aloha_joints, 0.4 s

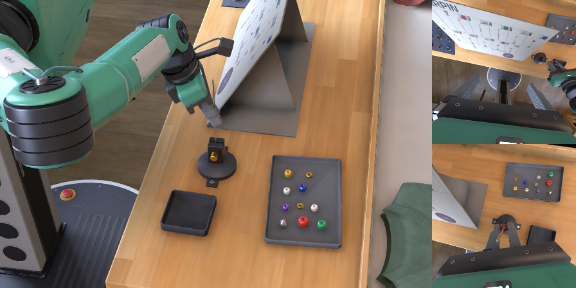R joints 121 48 -120 139 -105 63 74, 454 -163 991, 38 13 -92, 34 -94 0, 18. L joints 120 31 -81 112 -57 102 -94, 420 80 1219, 0 0 -100, 0 -100 0, 110. Torso joints 606. Camera 652 -1160 1901, -14 70 -70, 99 16 -3
[2.088, 0.542, -1.414, 1.951, -0.994, 1.774, -1.635, 1.00, 2.107, 0.845, -2.095, 2.426, -1.836, 1.096, 1.286, 0.16, 0.606]

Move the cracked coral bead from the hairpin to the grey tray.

[2.088, 0.542, -1.414, 1.952, -0.994, 1.774, -1.635, 1.00, 2.140, 0.854, -2.066, 2.421, -1.771, 1.114, 1.254, 0.12, 0.606]
